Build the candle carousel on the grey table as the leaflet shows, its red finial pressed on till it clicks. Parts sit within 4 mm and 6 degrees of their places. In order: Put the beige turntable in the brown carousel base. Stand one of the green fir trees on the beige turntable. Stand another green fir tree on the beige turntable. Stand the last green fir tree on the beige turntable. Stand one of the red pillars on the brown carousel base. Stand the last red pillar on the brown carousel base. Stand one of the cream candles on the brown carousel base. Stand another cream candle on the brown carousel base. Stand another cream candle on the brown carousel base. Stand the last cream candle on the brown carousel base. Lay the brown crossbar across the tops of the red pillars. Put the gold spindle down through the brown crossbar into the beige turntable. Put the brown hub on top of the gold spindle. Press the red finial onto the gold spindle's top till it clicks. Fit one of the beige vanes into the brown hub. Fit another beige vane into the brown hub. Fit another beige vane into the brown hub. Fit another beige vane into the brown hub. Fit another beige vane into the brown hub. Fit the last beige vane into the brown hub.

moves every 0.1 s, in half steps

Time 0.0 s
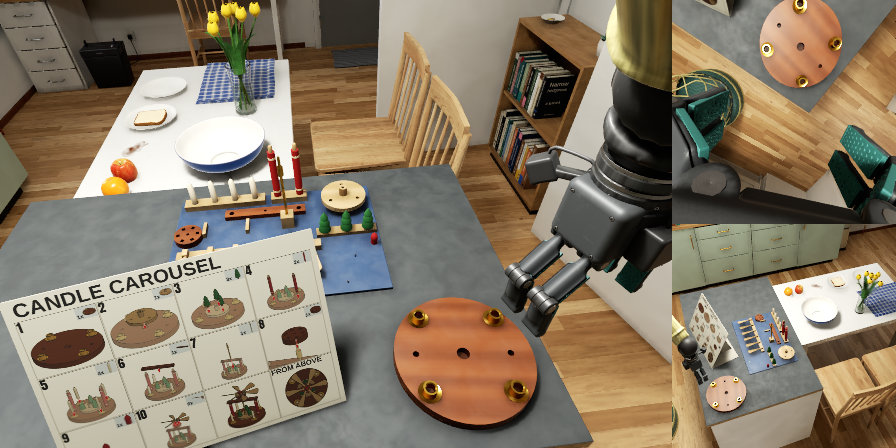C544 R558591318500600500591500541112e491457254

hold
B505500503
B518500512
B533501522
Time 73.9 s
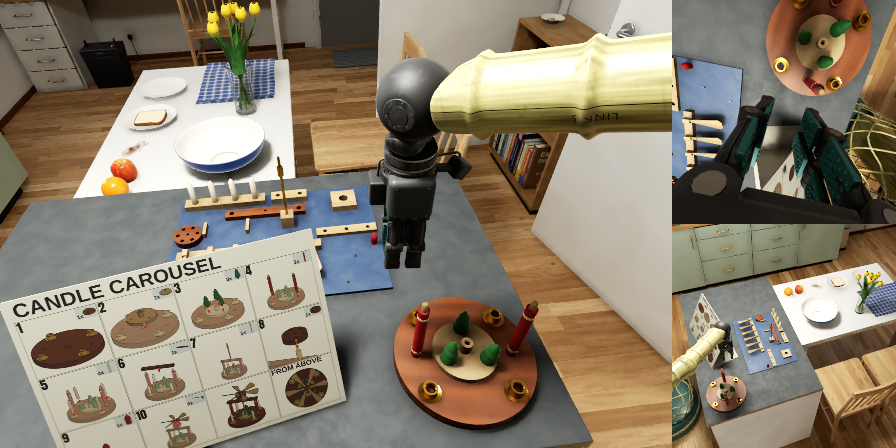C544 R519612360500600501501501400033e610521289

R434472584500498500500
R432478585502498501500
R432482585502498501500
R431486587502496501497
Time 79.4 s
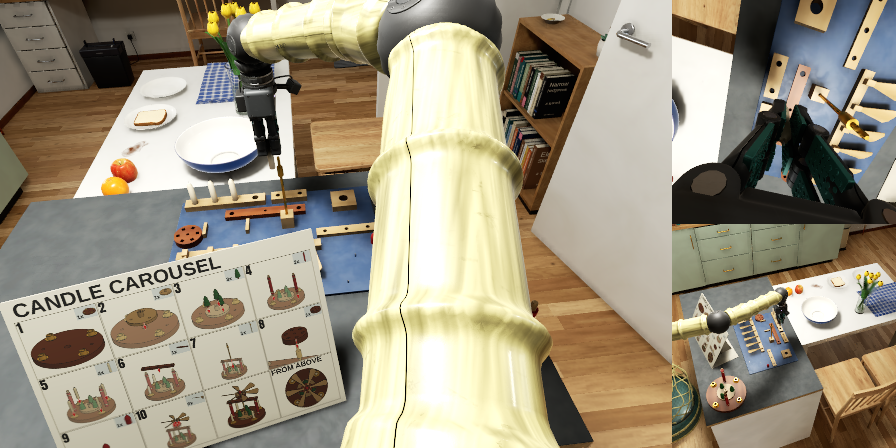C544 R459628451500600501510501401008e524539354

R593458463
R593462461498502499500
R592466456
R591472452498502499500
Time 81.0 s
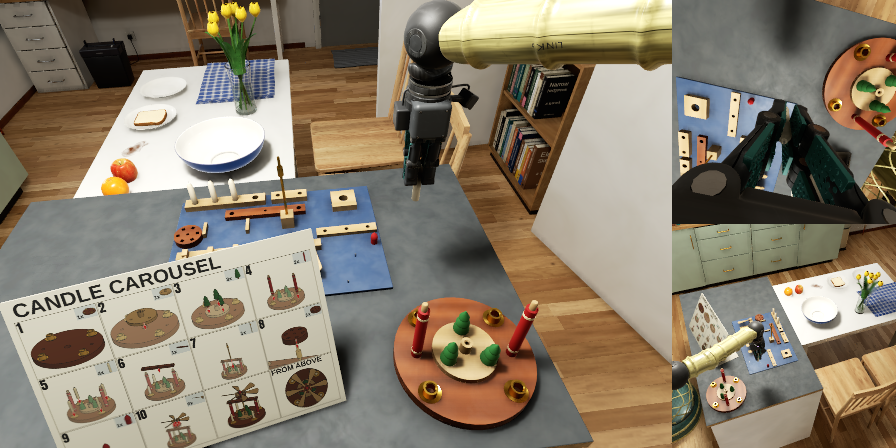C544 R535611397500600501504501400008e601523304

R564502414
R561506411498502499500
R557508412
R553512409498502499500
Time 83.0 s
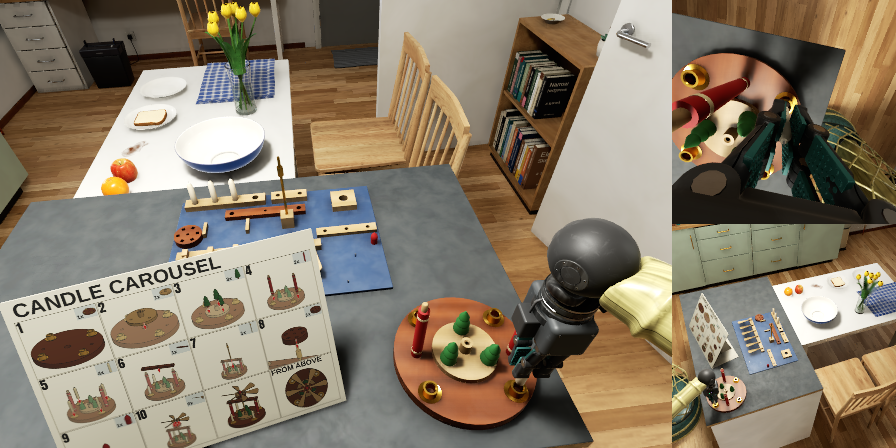C544 R568647329500600501500501400008e633594227

hold
hold
hold
R498498501
hold
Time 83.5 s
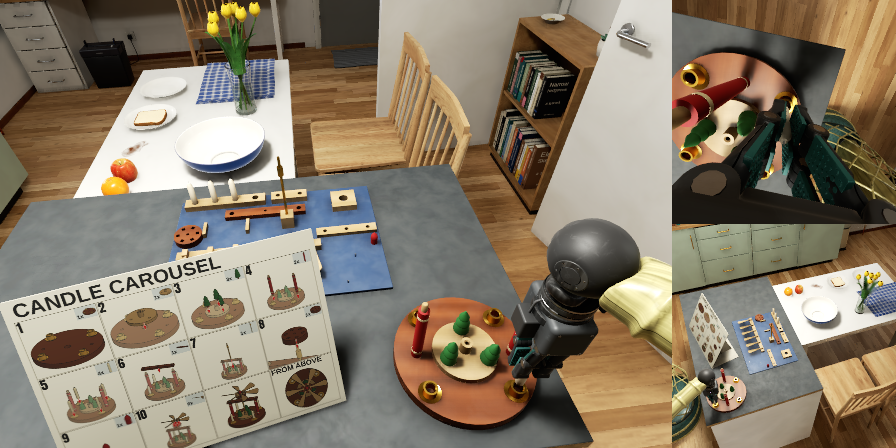C544 R568647329500600501500501400008e633594227

hold
R498498499
R501500498
R502504499
R502508499
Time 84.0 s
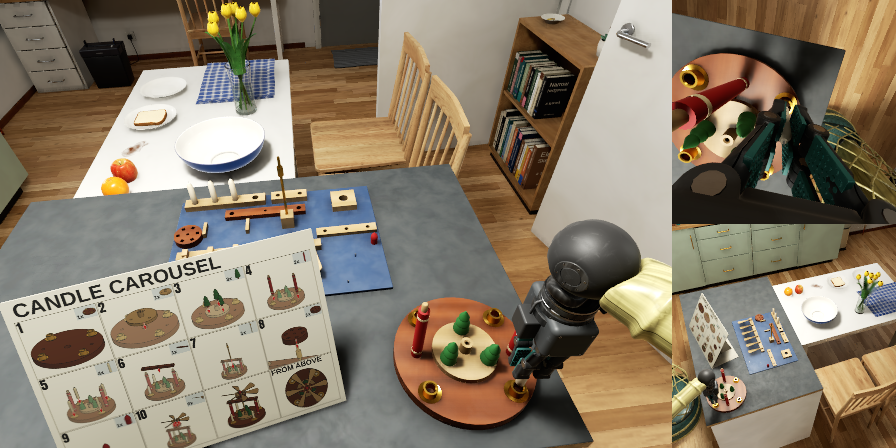C544 R569647329500600501500501400008e633594226

R501510498
R498512499
R498510499
R498510499
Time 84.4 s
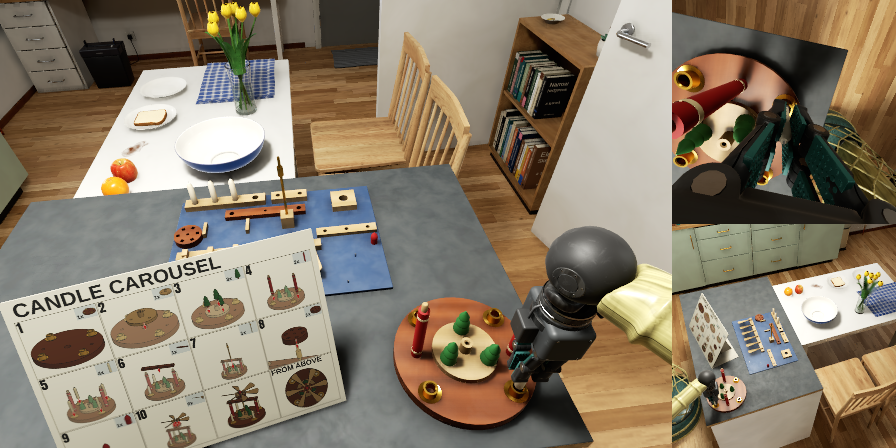C544 R569650329500600501500501400008e633594226

R498510499
R498510499
R500510500
R500510500
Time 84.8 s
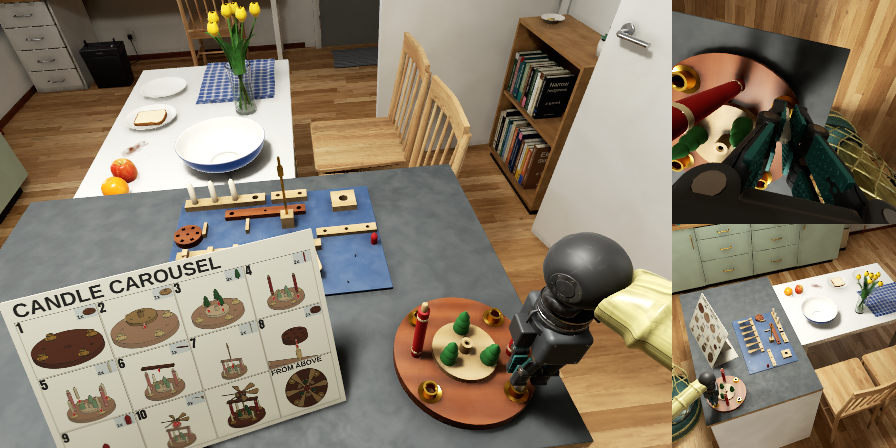C544 R569652329500600501500501400008e633594226

R498510499
R498512499
R500512500
R500508500
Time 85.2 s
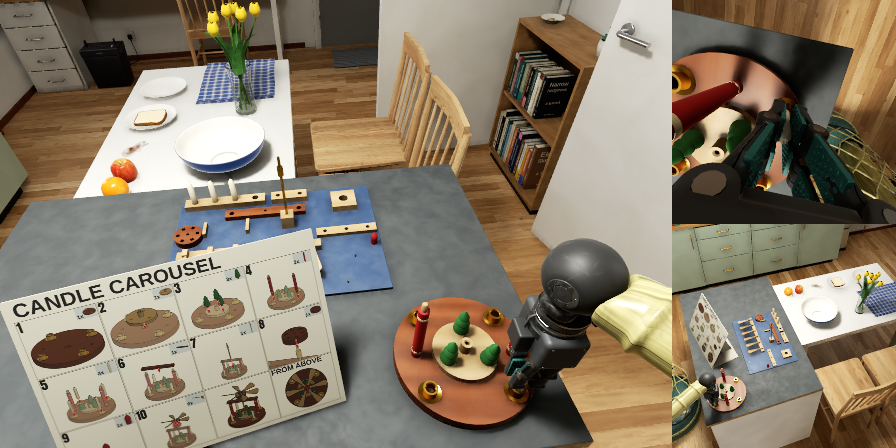C544 R569654329500600501500501400008e633594226

hold
hold
R498502499498500499519
R498500499
hold
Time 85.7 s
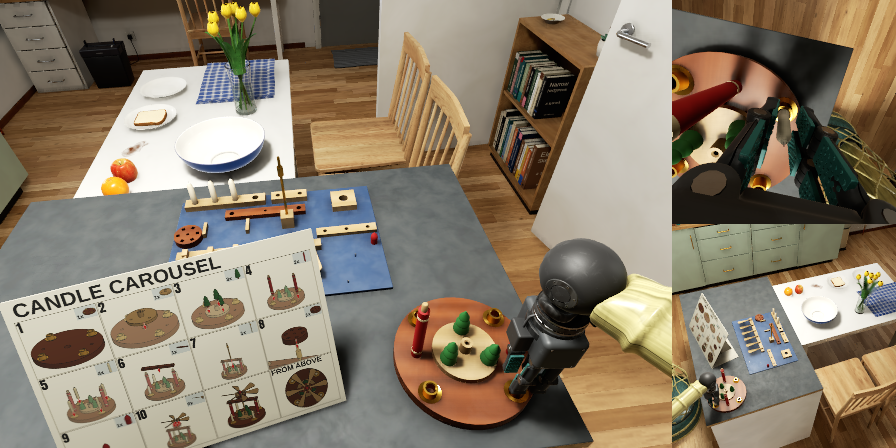C544 R569655329500600500500500400028e633594227

hold
hold
hold
hold
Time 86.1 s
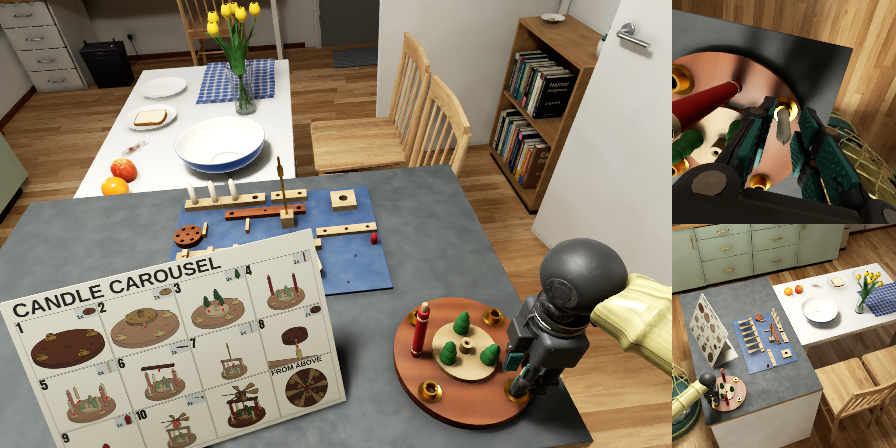C544 R569654328500600500500500400027e633594227

hold
hold
hold
R500480500
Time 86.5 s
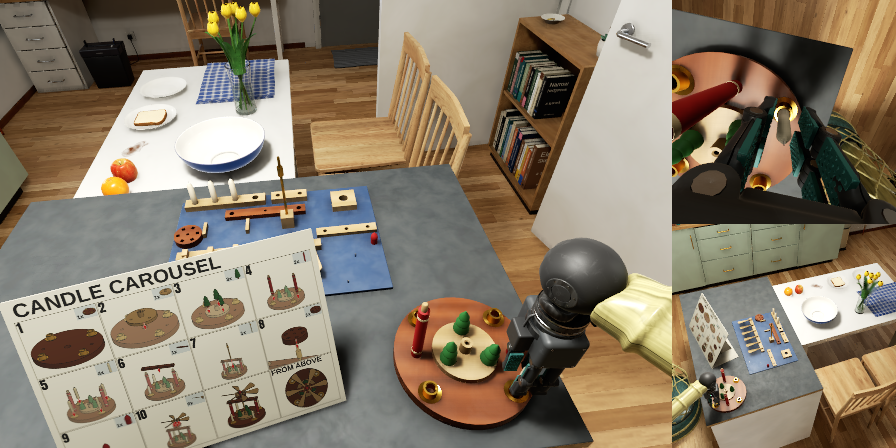C544 R569654329500600500500500400027e633594227

R500458500
R498444501
R493436502
R476426512
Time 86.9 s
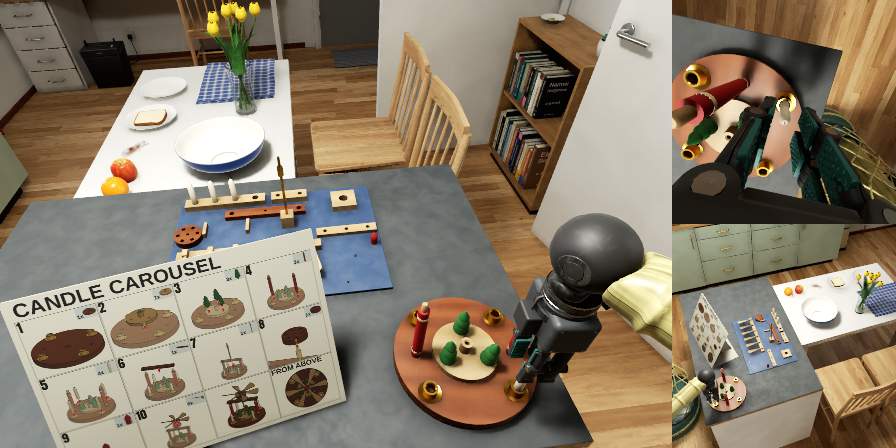C544 R568643329500600501500501400027e633593227

R455420521
R437432533
R425450540500498500503
R420464545500498500500
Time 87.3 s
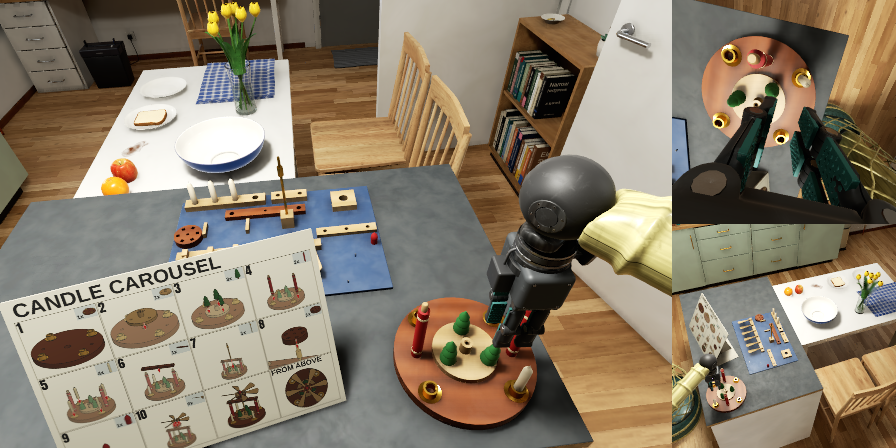C544 R556628336501600501500501400030e634574244

R422474545
R422480545
R421484547
R418488553499498502500
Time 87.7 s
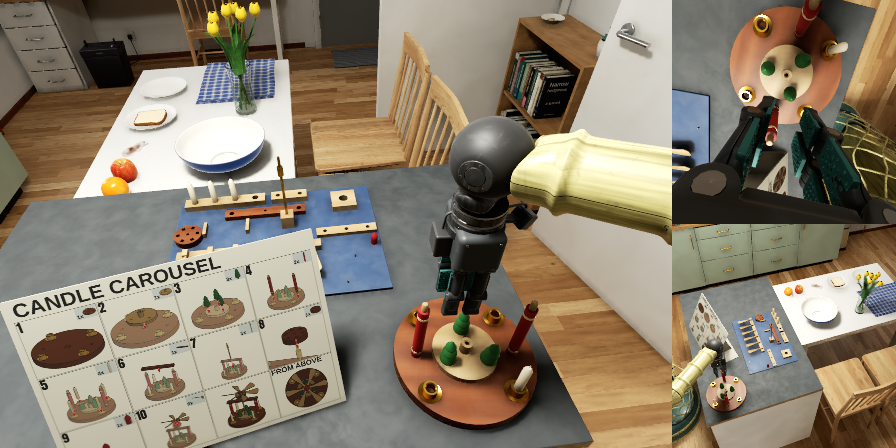C544 R539623346501600500501500400030e627546268

R414490558
R414494560502498501500
R413498562
R413500562501498502500
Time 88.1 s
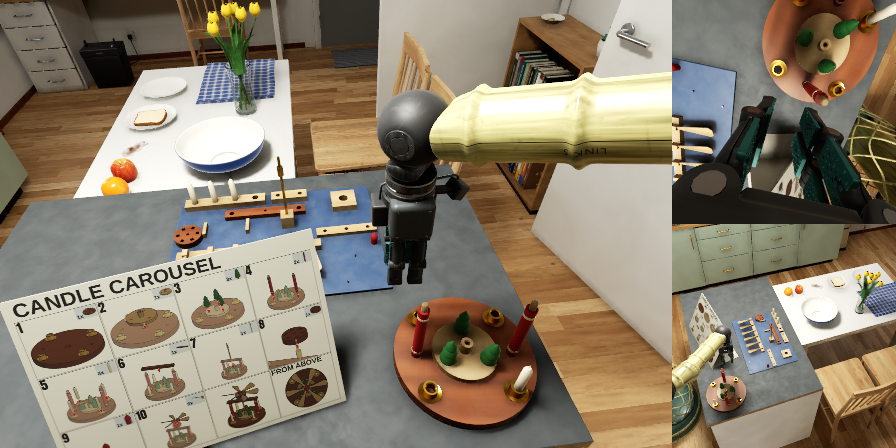C544 R522622357502600500502500400030e612528291

R415502564
R418504567501498502500
R417504569
R419506570502498501500
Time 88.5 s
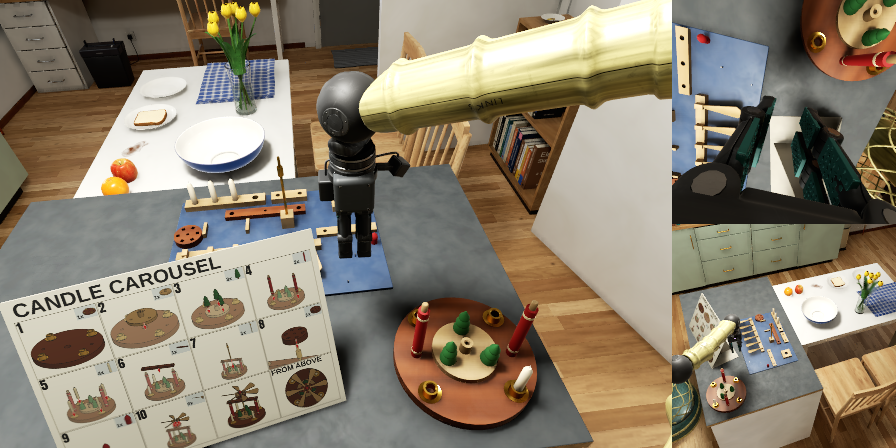C544 R504622371501600500504500400030e594520311

R419508572
R418510573501498502500
R423512573
R424512575502496501500
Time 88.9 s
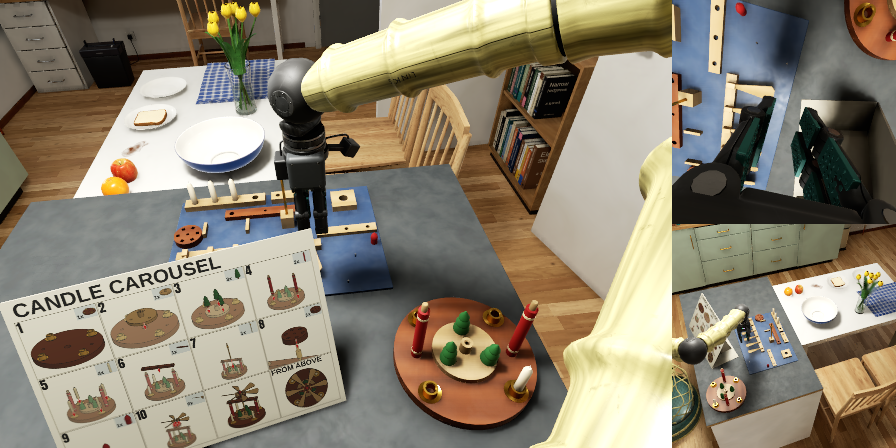C544 R484624389501600500505500400030e575519327

R426514576
R426516577
R429516579501498502500
R431516581
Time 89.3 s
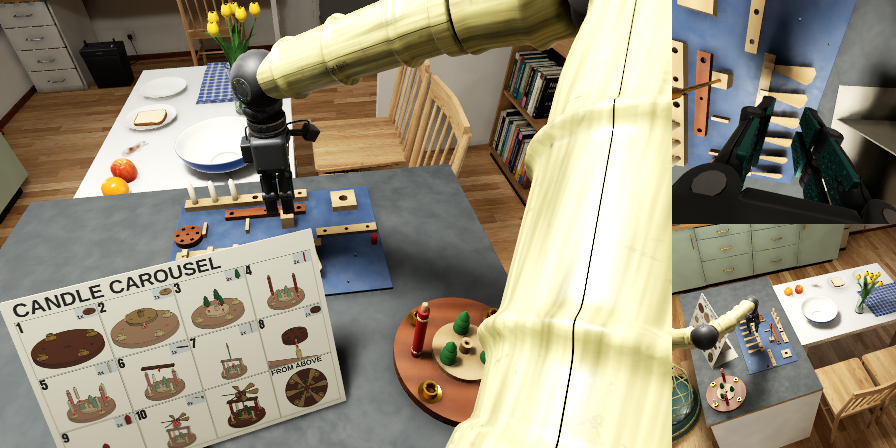C544 R468627405501600500507500400030e557523339

R433518581502498501500
R433520581
R433522581502498501500
R436524584
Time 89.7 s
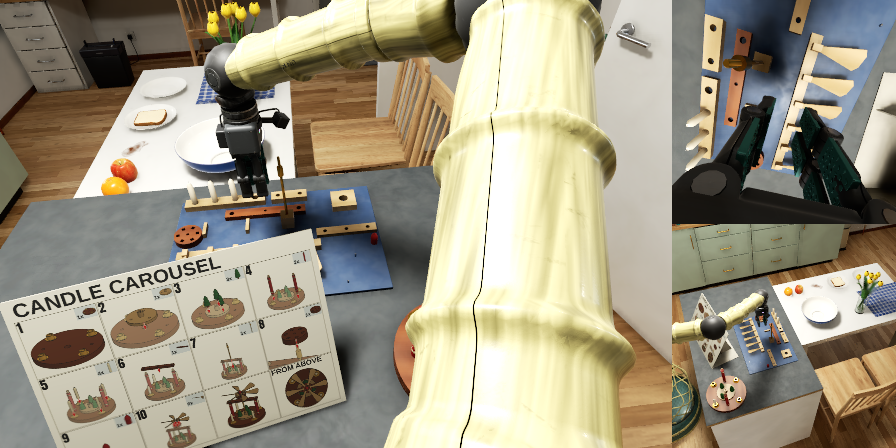C544 R453631423501600499508499400030e538531349

R438524587
R440526587504498501500
R440530585
R445532581502498501500
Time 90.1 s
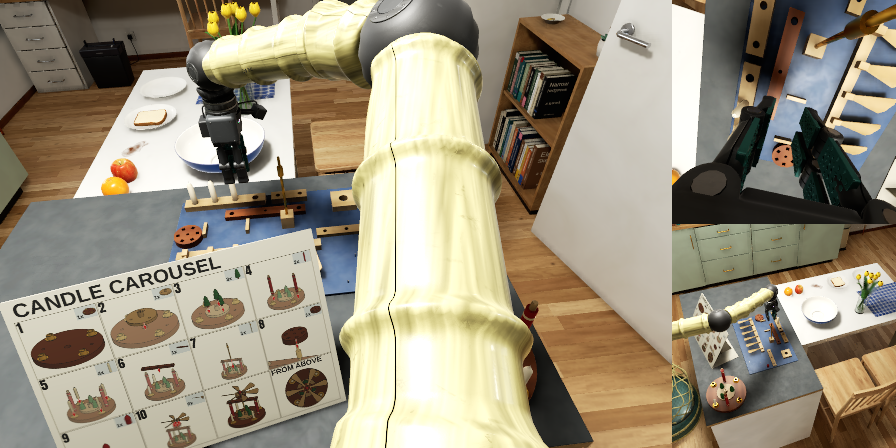C544 R440636441500600499510499400030e517544356

R454534573
R466532559504498499500
R479528540
R490522522
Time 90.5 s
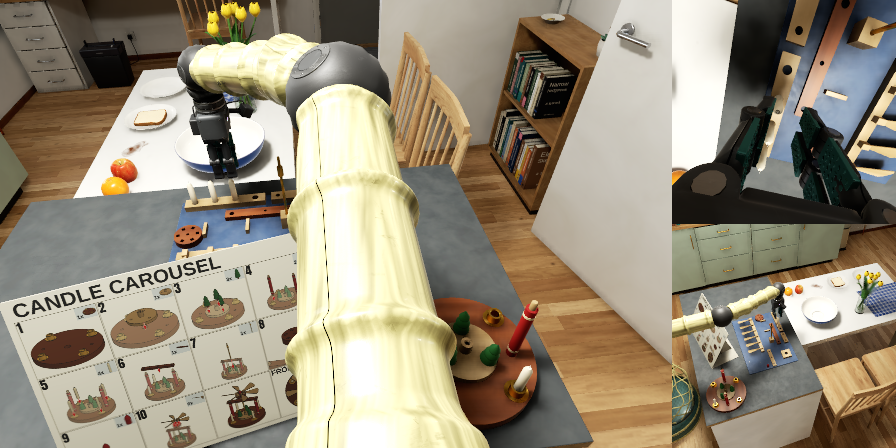C544 R431642454500600499511499401030e499557358

R499512510
R503504505502500501500
hold
hold
